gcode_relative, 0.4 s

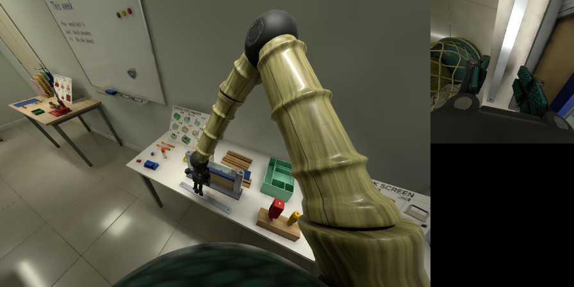R 576 -1 110, 0 0 -100, 79 -62 0, 58. Base. Camera 133 -12 826, 74 -10 -66, -14 -99 0

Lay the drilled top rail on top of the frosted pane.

G91 G1 X0.1 Y-0.4 Z-11.7 A0.0 B0.0 C0.0 S43.0
